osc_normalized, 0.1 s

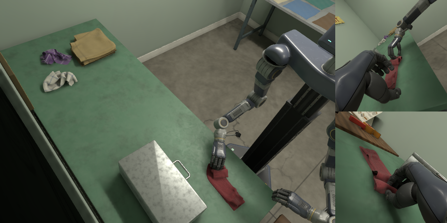R 428 -26 820, 32 38 -87, 56 66 50, 8, tips 16 40 122, 21 61 124, 4 64 124, -12 62 122, -28 64 109. L 330 275 923, 10 -46 -88, -18 86 -47, 45, tips 15 -17 124, 21 -77 125, 4 -77 125, -13 -77 121, -28 -79 109. Base. Camera 1059 201 2041, -39 -45 -80, -83 55 10

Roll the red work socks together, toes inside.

[0.003, 0.002, -0.002, 0.000, 0.000, 0.000, 1.00, 0.000, 0.000, 0.000, 0.000, -0.010, -0.002, 0.000, -0.011, 0.000, 0.000, -0.006, 0.000, 0.000, 0.000, 0.000, 0.000, 0.000, 0.000, 0.000, 0.000, 0.000, 0.06, 0.000, 0.000, 0.000, 0.000, 0.000, 0.000, 0.000, 0.000, 0.000, 0.000, 0.000, 0.000, 0.000, 0.000, 0.000, 0.000, 0.000, 0.000]
